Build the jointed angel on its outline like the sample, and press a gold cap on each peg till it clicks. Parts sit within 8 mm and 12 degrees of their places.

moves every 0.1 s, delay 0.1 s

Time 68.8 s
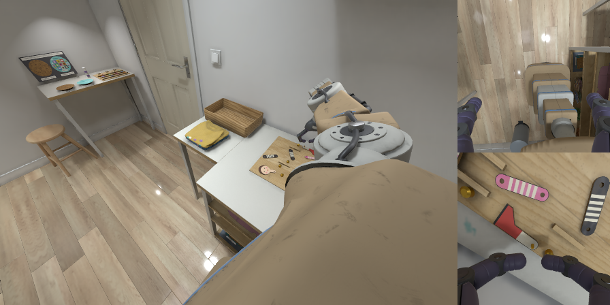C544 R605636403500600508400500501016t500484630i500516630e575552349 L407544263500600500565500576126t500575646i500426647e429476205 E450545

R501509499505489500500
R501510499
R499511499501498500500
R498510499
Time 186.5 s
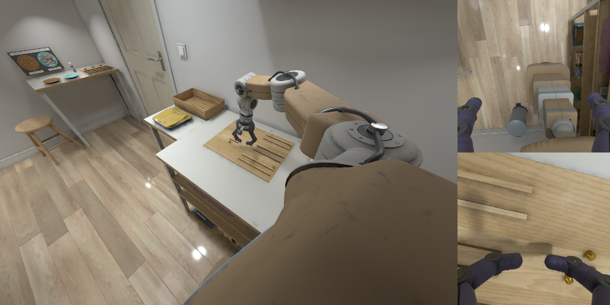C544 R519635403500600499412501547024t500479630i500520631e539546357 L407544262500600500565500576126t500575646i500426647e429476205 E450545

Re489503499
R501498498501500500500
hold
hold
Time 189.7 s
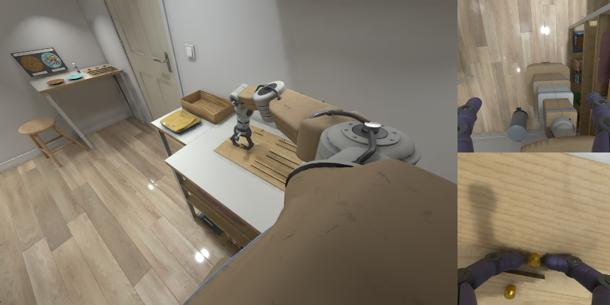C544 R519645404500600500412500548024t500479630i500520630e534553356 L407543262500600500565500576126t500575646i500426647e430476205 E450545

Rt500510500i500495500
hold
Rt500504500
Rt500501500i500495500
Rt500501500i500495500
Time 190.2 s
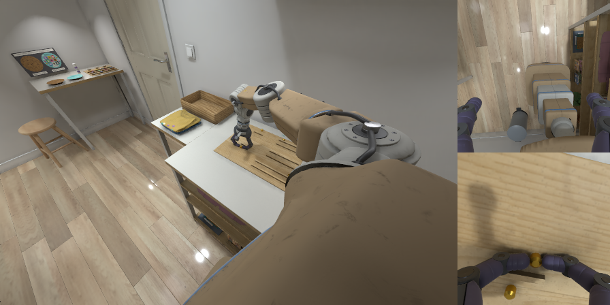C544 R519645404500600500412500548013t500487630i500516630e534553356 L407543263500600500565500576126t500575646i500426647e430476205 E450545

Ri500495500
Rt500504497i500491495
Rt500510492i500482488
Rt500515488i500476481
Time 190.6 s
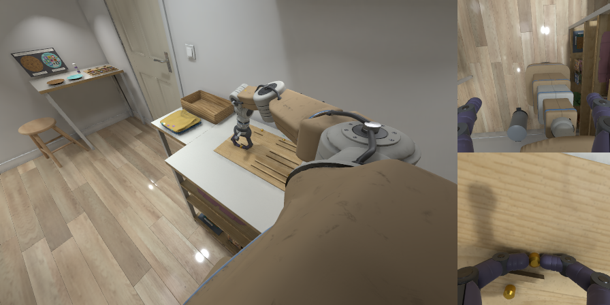C544 R519645404500600500412500548009t500487630i500513630e534553356 L407543262500600500565500576126t500575646i500426647e430476205 E450545

Rt500514490i500477484
Rt500515490i500475483
Rt500514491i500476484
Rt500514492i500477485
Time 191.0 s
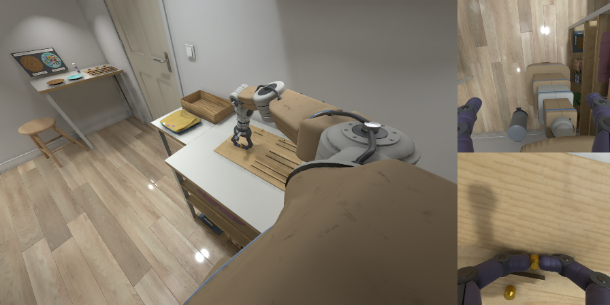C544 R519645404500600500412500548006t500489627i500512629e534553355 L407543262500600500565500576126t500575646i500426647e430476205 E450545

Rt500513493
Ri500478486
Ri500479487
Rt500512493
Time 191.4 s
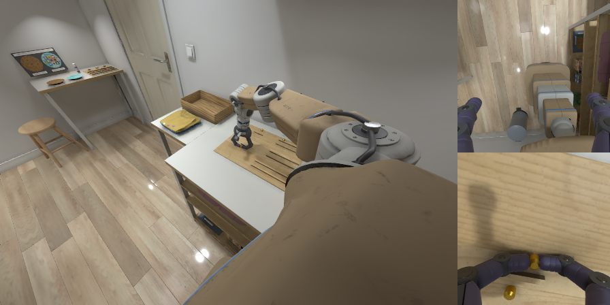C544 R519645404500600500412500548006t500489628i500512629e534553355 L407543262500600500565500576126t500575646i500426647e430476205 E450545

R501497496t500511494i500480488
R501497495i500481488
hold
Ri500482489
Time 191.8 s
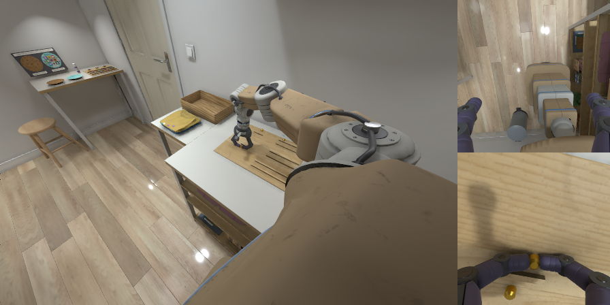C544 R519645403500600500412500548007t500489628i500512629e535553356 L407543262500600500565500576126t500575646i500426647e430476205 E450545

Rt500511494
R500497497
R501490497
R502482496
R509476493t500510494
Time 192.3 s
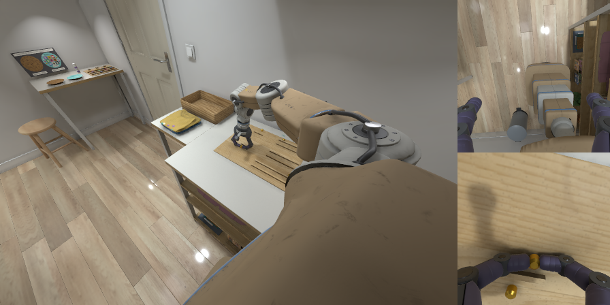C544 R519643403500600500412500548007t500489628i500512629e538550356 L407543262500600500565500576126t500575646i500426647e430476205 E450545

R518474488
R531481482
R542490477
R547496475500501500500
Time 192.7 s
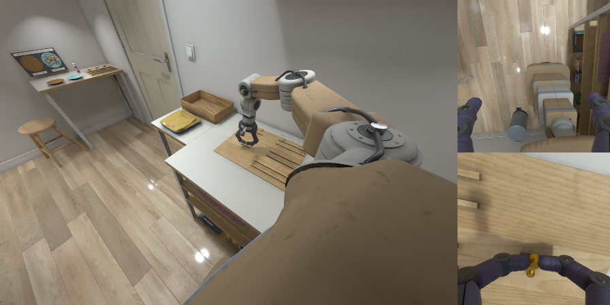C544 R529634398500600501412500548007t500488628i500512629e560545356 L407543262500600500565500576126t500575646i500426647e430476205 E450545

R547497475
R547498475
R546499475499501501500
R548499475
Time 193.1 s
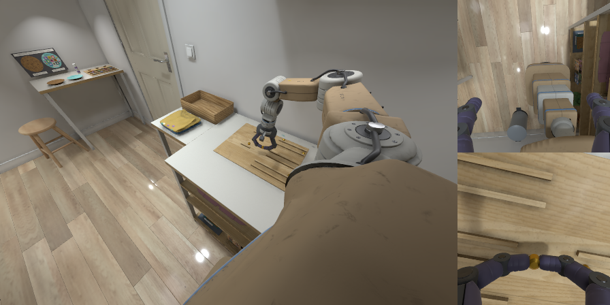C544 R550634388500600501413500549007t500488628i500512629e582543347 L407543262500600500565500576126t500575646i500426647e429476205 E450545

R548498476499501500500
R548498476
R548498475500501500500e531496472
R548498475500502500500e529498470
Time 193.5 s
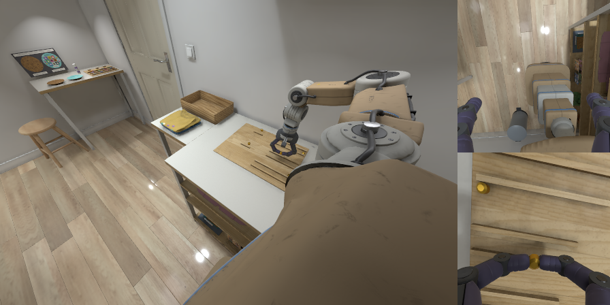C544 R570634378500600500413500550007t500488628i500512629e597540335 L407543263500600500565500576126t500575646i500426647e429476205 E450545

R547499476e525497471
R547499476e522495471
R547498476500501500500
R547498476
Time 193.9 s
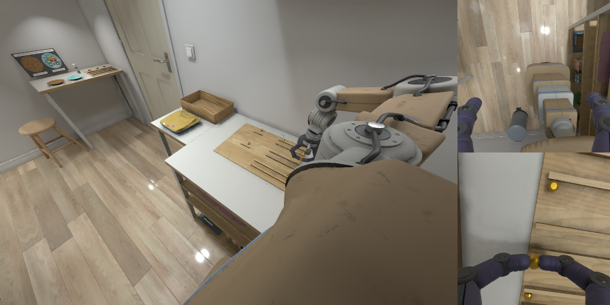C544 R590634368500600500414499551007t500488628i500512629e607537321 L407543263500600500565500576126t500575646i500426647e429476205 E450545

R548498476500502499500
R548498476
R548498475
R547498476500501500500e507498482
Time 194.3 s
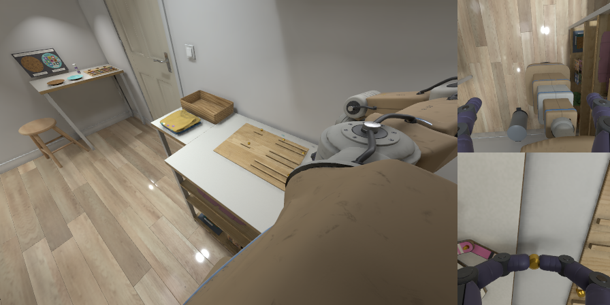C544 R611634358500600500415500553007t500488628i500512629e612534310 L407543263500600500565500576126t500575646i500426647e429476206 E450545

R547499476e506501484
R546500476
R542501478500501499500
R532503484
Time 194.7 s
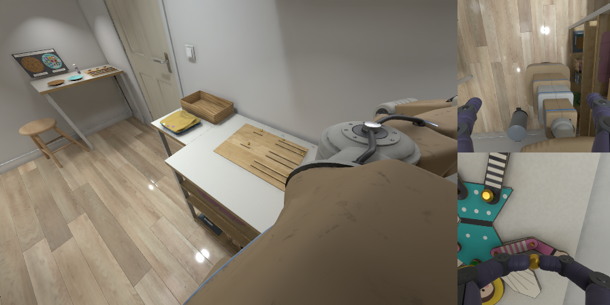C544 R631635348500600500416500554007t500488628i500512629e614534305 L407544263500600500565500576126t500575646i500426647e428476206 E450545

R521506489
R510504494
hold
hold
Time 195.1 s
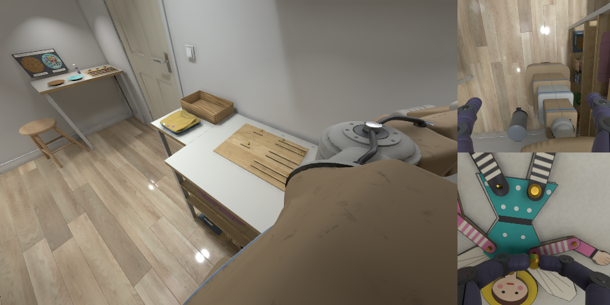C544 R639637344500600500416500555007t500488628i500512629e614536305 L407544263500600500565500576126t500575646i500426647e428476206 E450545

hold
R500499499
hold
R500500500500500501500
R500502502
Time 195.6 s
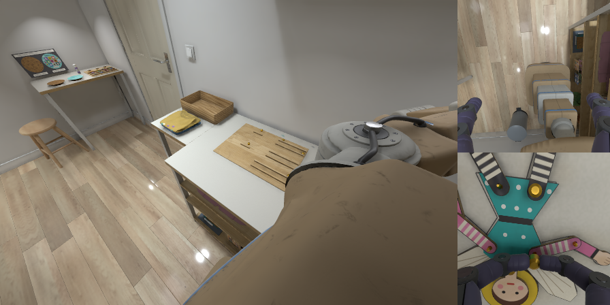C544 R639637344500600500416500555007t500488628i500512629e614536305 L407544263500600500565500576126t500575646i500426647e428476206 E450545

R500503502
R500504500
R500504498
R500504499
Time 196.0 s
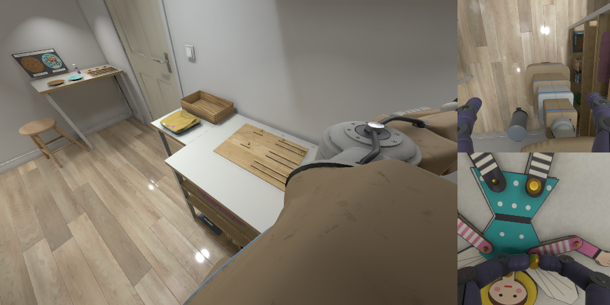C544 R639640345499600500416500555007t500488628i500512629e613538307 L407544263500600500565500576126t500575646i500426647e428476206 E450545

R500504499
R499503498
hold
hold
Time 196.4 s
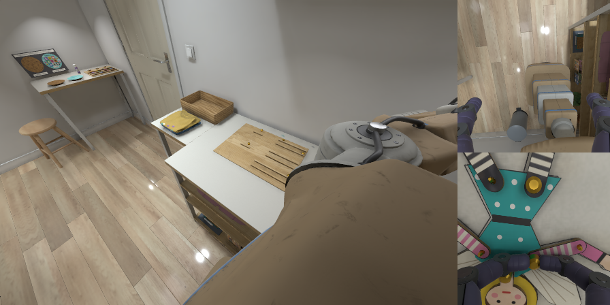C544 R639641345499600500416500555007t500488628i500512629e613539307 L407544263500600500565500576126t500575646i500426647e428476206 E450545

R500498499
hold
Rt500507496i500487493
Rt500502499i500496498
Rt500499500i500501500
Rt500497500i500503500
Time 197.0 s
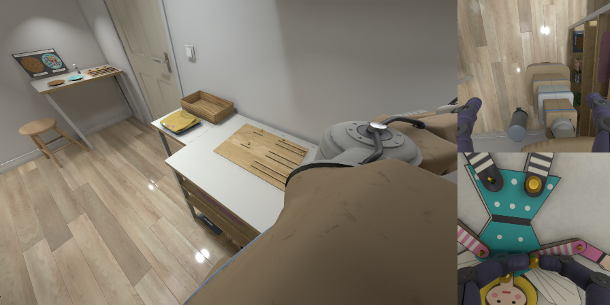C544 R639641345500600500416500555009t500487629i500513630e613539307 L407544263500600500565500576126t500575646i500426647e428476206 E450545

Rt500495500i500505500
Rt500493501i500507500
hold
Ri500503501
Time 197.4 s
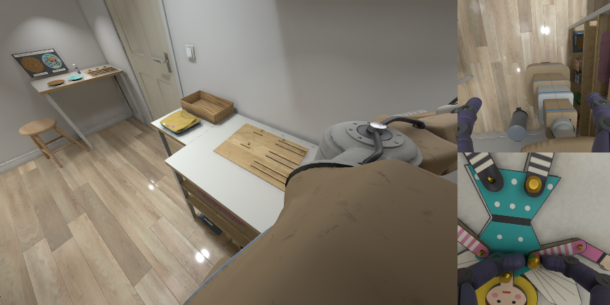C544 R639641345500600500416500555022t500480630i500519630e613539307 L407544263500600500565500576126t500575646i500426647e428476206 E450545

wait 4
Ri500501501
hold
R500499500
R499500500
hold
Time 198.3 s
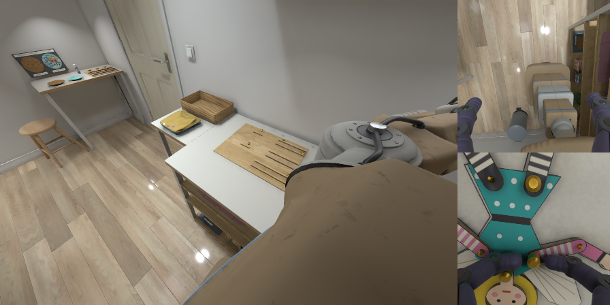C544 R639641345499600500416500555024t500479630i500519630e613539308 L407544263500600500565500576126t500575646i500426647e429476206 E450545

hold
Ri500502502
R500499499
R500496499i500503502
R500490499
R496485502500497500500i500501500
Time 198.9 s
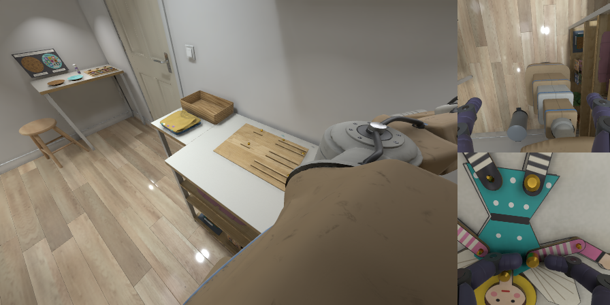C544 R639641346499600500416500555025t500479630i500521631e613538307 L407544263500600500565500576126t500575646i500426647e429476206 E450545

R490483509501492500500i500499499
R484486517502485499500
R478492524502478498500
R475496529502473498500
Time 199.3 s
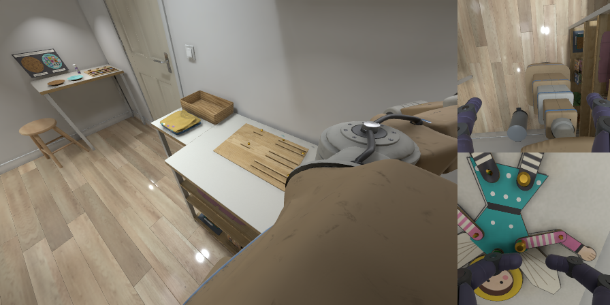C544 R635635350500600501410500544025t500479630i500521631e613534308 L407544263500600500565500576126t500575646i500426647e428476206 E450545

R474498530501469498500
R474499530501466497500
R474498529502463496500
R474498529502461496500
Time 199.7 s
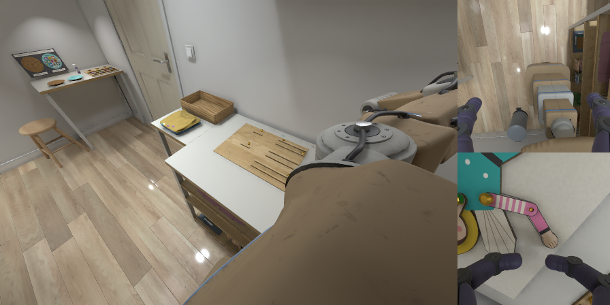C544 R623635365503600504400504493025t500479630i500520631e607531320 L407544263500600500565500576126t500575646i500426647e429476205 E450545

R474498528502459496500e487501521
R474499529501458495500e487505520
R473499530501456494500
R474498530500456493500
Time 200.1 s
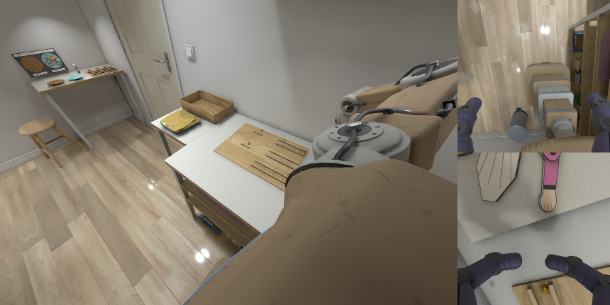C544 R612634379506599509424510436025t500479630i500520631e602532329 L407543263500600500565500576126t500575646i500426647e429476205 E450545

R474498529500457492500
R474498528500457492500
R474498529499457492500
R475498529499459491500
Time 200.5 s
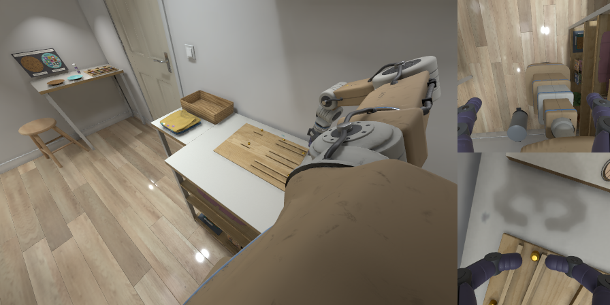C544 R601634392510599513480515403025t500479630i500520631e594535337 L407543263500600500565500576126t500575646i500426647e429476205 E450545

R474499529499460491500
R474499529498461491500
R473499529498463491500
R475499528498467491500
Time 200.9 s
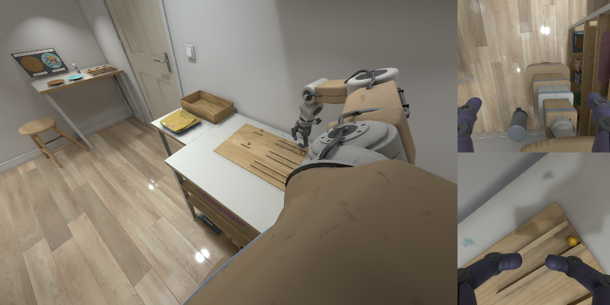C544 R590635405514598517539510409025t500479630i500520631e584544345 L407543263500600500565500576126t500575646i500426647e429476205 E450545

R477500526498470492500
R481502520498475493500
R488504513499480494500
R495504506500487496500
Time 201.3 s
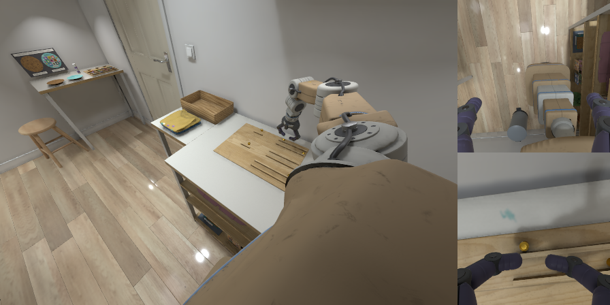C544 R581636416516597520573501432025t500479630i500520631e570551352 L407543262500600500565500576126t500575646i500426647e429476205 E450545

hold
R499499498
hold
hold
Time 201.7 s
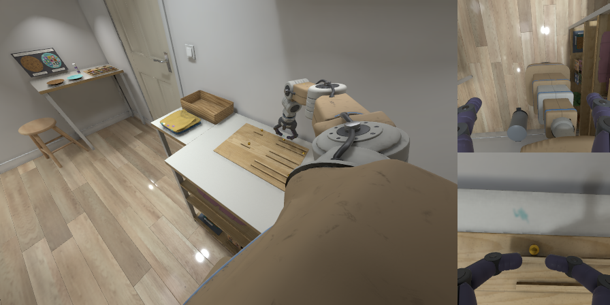C544 R580637417517596521578499438025t500479630i500520631e569551352 L407543262500600500565500576126t500575646i500426647e429476205 E450545

hold
hold
R501497496
hold
hold
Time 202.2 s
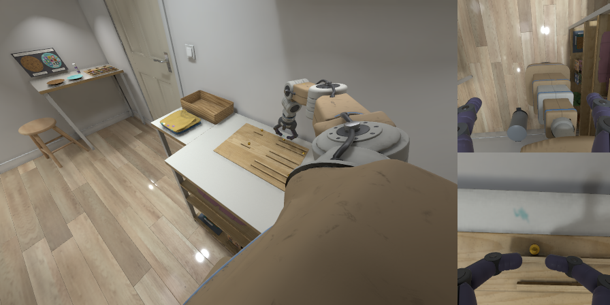C544 R580637417517596521578499438025t500479630i500520631e570551352 L407543262500600500565500576126t500575646i500426647e429476205 E450545

hold
R501502500
R503506503
R502510502501500500500
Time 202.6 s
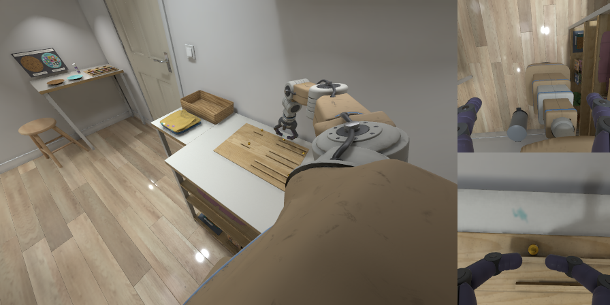C544 R581638418517596521578499438025t500479630i500520631e566553353 L407543262500600500565500576126t500575646i500426647e429476205 E450545

R500512499
R501512497
R500509497
R499503497e492505501
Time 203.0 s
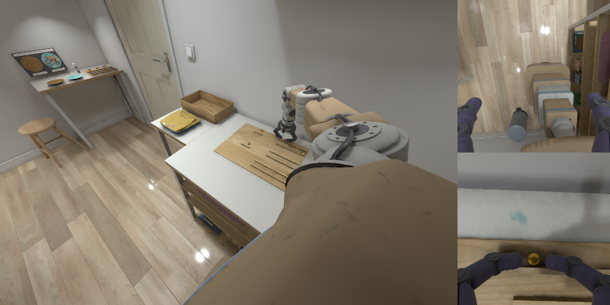C544 R581644419517596521578500438025t500479630i500520631e560557354 L407543262500600500565500576126t500575646i500426647e429476205 E450545

Re499501500
R500499497
hold
hold
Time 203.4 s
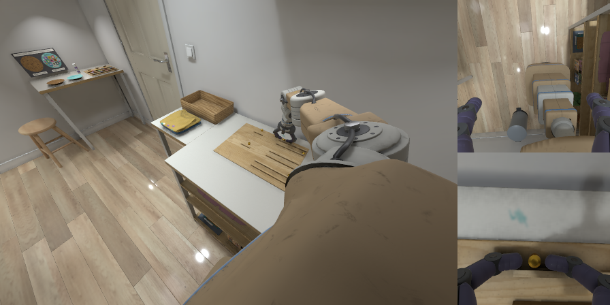C544 R581645419517596522578500438024t500479630i500520630e559557354 L407543262500600500565500576126t500575646i500426647e429476205 E450545

R499499496t500505501i500495501e504500499
Rt500502499i500496499e506499499
Rt500509495i500485492
Rt500515491i500476485
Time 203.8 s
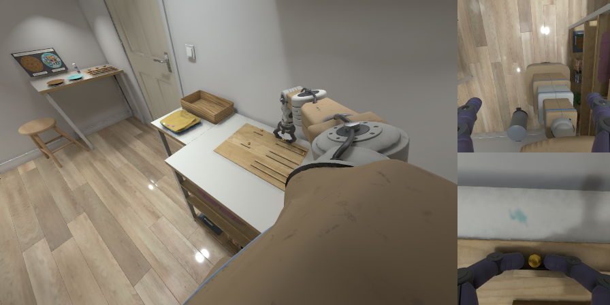C544 R581645419517596522578500438018t500482629i500517630e561557354 L407543263500600500565500576126t500575646i500426647e429476205 E450545

Rt500516491i500477485
Rt500511495i500484492
R500497496t500508497i500489495
Rt500504499i500492497
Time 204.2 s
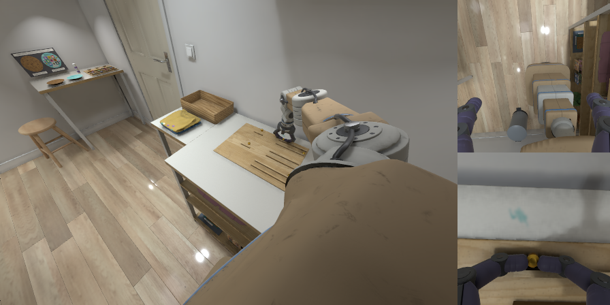C544 R581645419517596522578500438008t500487628i500512628e562557353 L407543262500600500565500576126t500575646i500426647e429476205 E450545

Rt500504498i500492496
Rt500507497i500489495
hold
hold
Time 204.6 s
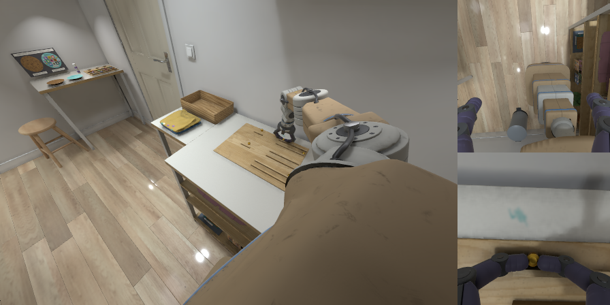C544 R581645419517596522578500438008t500487628i500511628e562557353 L407543262500600500565500576126t500575646i500426647e429476205 E450545

hold
R500490497
R501481495
R506475489500502501500
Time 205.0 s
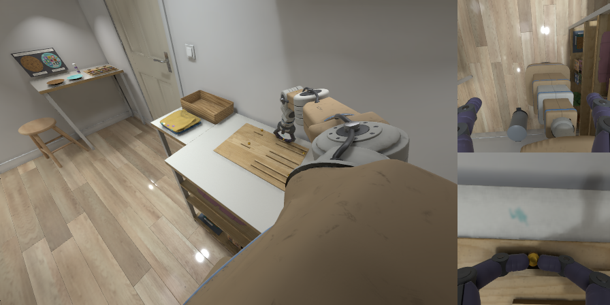C544 R581642419517596522578500438008t500487628i500512629e567554352 L407543262500600500565500576126t500575646i500426647e430476205 E450545

R513474482500505501500
R523482472499509502500i500488493
R530490463499512502500
R533496459499514502500t500508496i500486492
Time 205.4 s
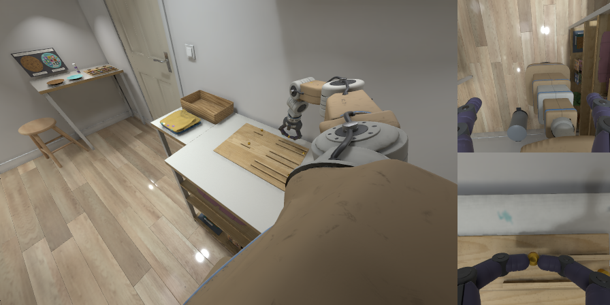C544 R587635412518596520573501432008t500487628i500512629e579547348 L407543262500600500565500576126t500575646i500426647e429476205 E450545

R532498458499516502500t500510495i500484490
R532498459498517502500t500509496i500485491
R533498459498518502500t500509495i500484490e515477485
R534498459499520502500t500506497i500489493e514478484
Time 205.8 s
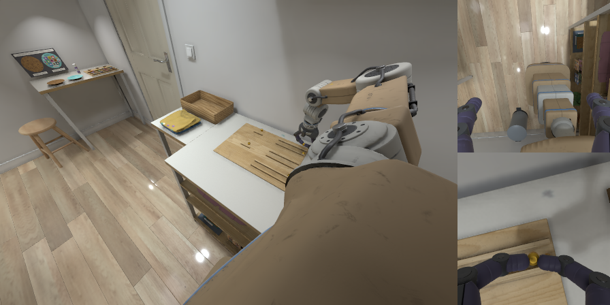C544 R602634393520597514553501415008t500487629i500512629e594533337 L407543262500600500565500576126t500575646i500426647e429476205 E450545

R533498459499521501500t500505497i500490494
R533498460499521501500t500505498i500491495
R533498460499520500500
R533498460499520500500
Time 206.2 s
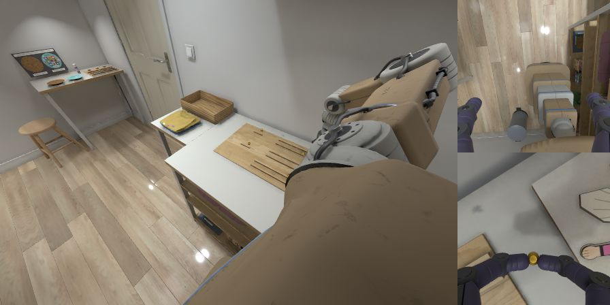C544 R617634375522597506524501403008t500487629i500512630e600526330 L407543263500600500565500576126t500575646i500426647e429476205 E450545

R533499460499521500500
R534499460499520499500
R533498460499519498500e510499485
R534498459500518498500
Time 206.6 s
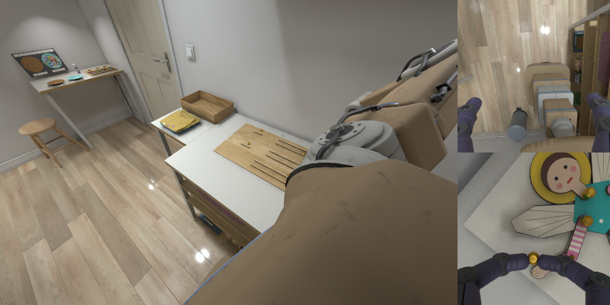C544 R631634358523597498494499400008t500487629i500512630e604523323 L407543263500600500565500576126t500575646i500426647e429476206 E450545

R533498460500517498500
R533499461500516498500
R530500465500513498500e509505486
R522504474500510498500e508510490
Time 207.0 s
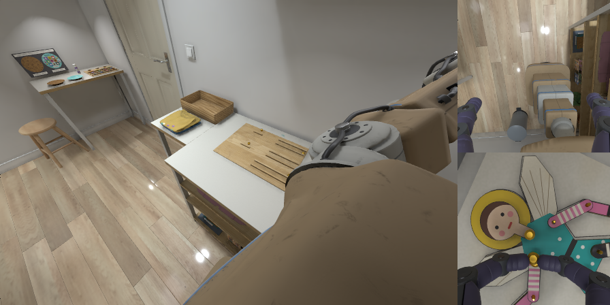C544 R645634341525597492470500405008t500487629i500512630e608523316 L407543263500600500565500576126t500575646i500426647e429476206 E450545

R513507483500508499500e505512496
R506504492
hold
hold
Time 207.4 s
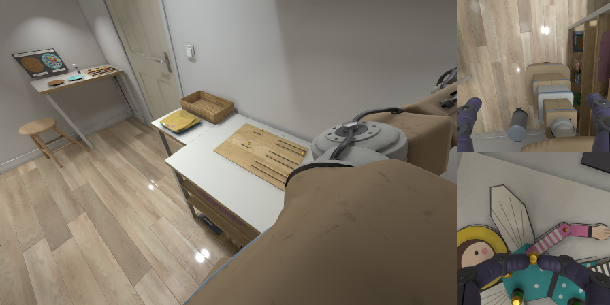C544 R650637335525596490461501408008t500487629i500512630e609526314 L407543263500600500565500576126t500575646i500426647e429476206 E450545

hold
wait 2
R500499499
R500499500
hold
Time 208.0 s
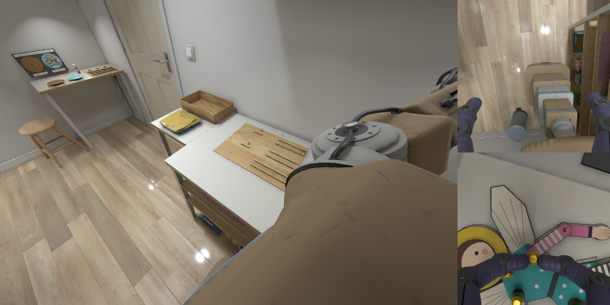C544 R650637336525596490461501408008t500487629i500512630e609526314 L407543263500600500565500576126t500575646i500426647e429476206 E450545

hold
hold
R500500499t500504498i500491494
R500502499500501500500
R501503499499501500500
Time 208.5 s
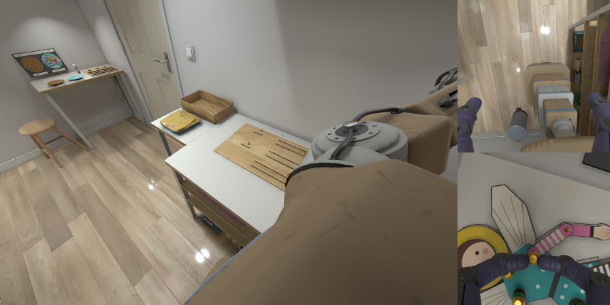C544 R650637336525596490460500408008t500487629i500511629e609527315 L407543263500600500565500576126t500575646i500426647e429476206 E450545

R501504499
R500504499
R500504498t500506498i500490495
R500502499
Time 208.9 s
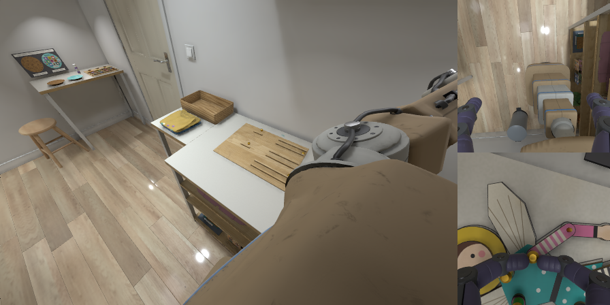C544 R651640336525596489460500408008t500487630i500511628e609529316 L407543263500600500565500576126t500575646i500426647e429476206 E450545

R500498499t500506497i500490495
Rt500508496i500488494
Ri500488493
hold
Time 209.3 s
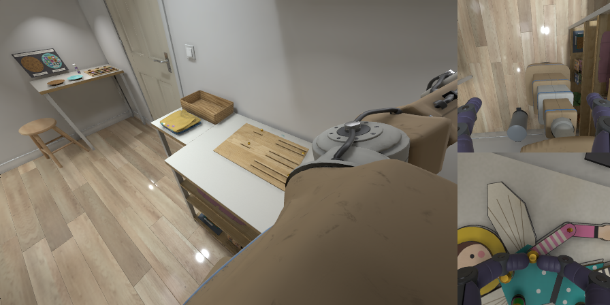C544 R651640336525596489460500408008t500487630i500511629e609529316 L407543263500600500565500576126t500575646i500426647e429476206 E450545

Rt500508495
hold
Rt500507496i500489494
Rt500503498i500495497
Rt500499500i500501500
Rt500497500i500503500
Rt500495500i500505500
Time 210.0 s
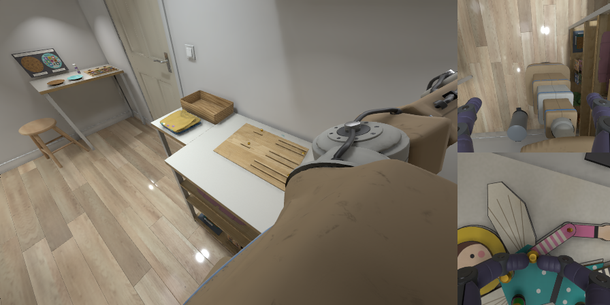C544 R651640336525596489460500408009t500486630i500512629e609529316 L407543263500600500565500576126t500575646i500426647e429476206 E450545

Rt500492501i500508501
Rt500495500
Ri500504501
Rt500500499i500502501
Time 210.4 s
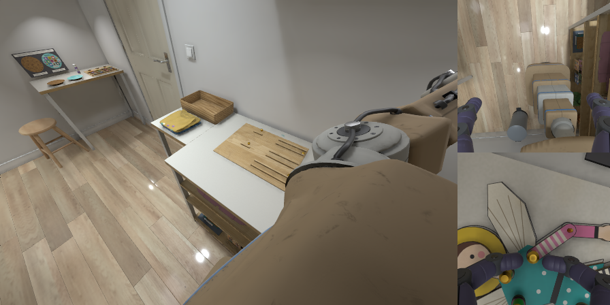C544 R651640336525596489460500408023t500479631i500519630e609529316 L407543263500600500565500576126t500575646i500426647e429476206 E450545

hold
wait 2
R500492499
R497486500
R487486505500498501500
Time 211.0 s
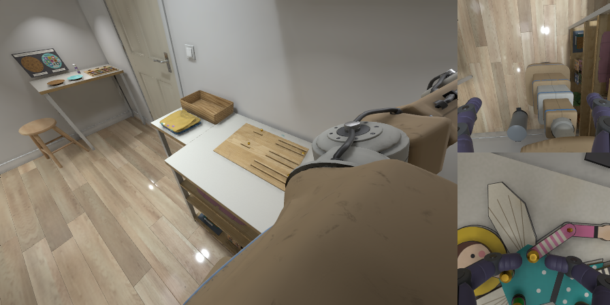C544 R651638336525596489460500408024t500479630i500520630e609527315 L407543263500600500565500576126t500575646i500426647e429476206 E450545

R475488512500496501500
R464492520499493502500
R458496523499491504500
R455499524499490505500
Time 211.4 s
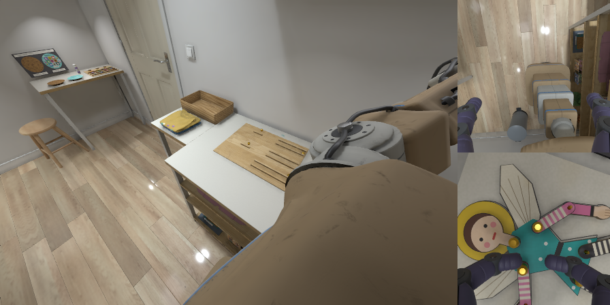C544 R639634343524597490468498405024t500479630i500520630e606522319 L407543263500600500565500576126t500575646i500426647e429476206 E450545

R455499525499489504500e494504512
R456498525499488504500
R454498525499487505500
R454499525499486506500
